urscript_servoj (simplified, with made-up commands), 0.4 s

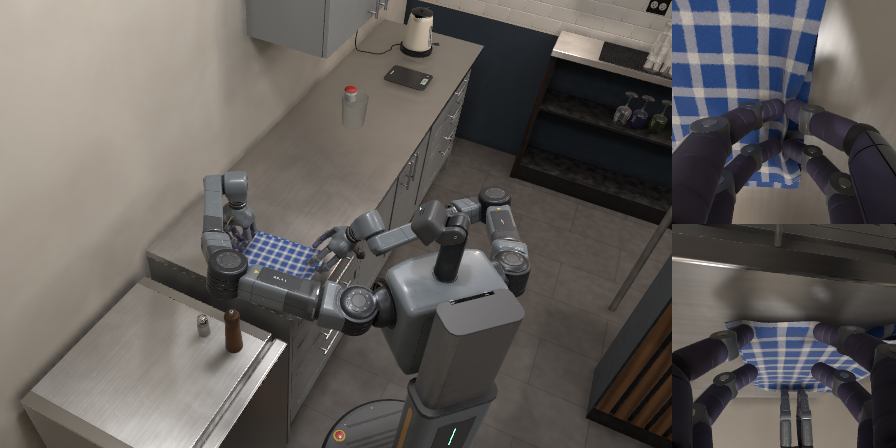R joints 82 31 -98 127 48 -58 -38, 518 181 947, 35 51 -78, -82 57 0, 56, tips 22 -38 176, 22 38 176, -22 38 176, -22 -38 176. L joints 103 63 -110 75 -82 84 62, 664 421 942, 0 0 -100, 62 78 0, 0, tips 22 8 176, 22 -9 177, -22 -11 177, -22 8 178. Torso joints 607. Camera -801 677 2449, 67 -28 -69, -33 -94 7
right: servoj([1.4324, 0.5367, -1.7079, 2.2108, 0.8383, -1.0067, -0.6642])
right: rq_move(161)
right: set_thumb([0.022, -0.038, 0.176])
right: set_index([0.022, 0.038, 0.176])
right: set_middle([-0.022, 0.038, 0.176])
right: set_ring([-0.022, -0.038, 0.176])
left: servoj([1.7979, 1.0946, -1.9167, 1.3034, -1.4323, 1.4598, 1.0817])
left: rq_move(255)
left: set_thumb([0.022, 0.008, 0.176])
left: set_index([0.022, -0.009, 0.177])
left: set_middle([-0.022, -0.011, 0.177])
left: set_ring([-0.022, 0.008, 0.178])
set_torso([0.607])

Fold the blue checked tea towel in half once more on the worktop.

right: set_middle([-0.022, 0.037, 0.176])
right: set_ring([-0.022, -0.037, 0.176])
left: servoj([1.7857, 1.0724, -1.9146, 1.2854, -1.4281, 1.4508, 1.0857])
left: set_thumb([0.022, -0.022, 0.159])
left: set_index([0.022, 0.035, 0.148])
left: set_middle([-0.022, 0.034, 0.148])
left: set_ring([-0.022, -0.038, 0.147])
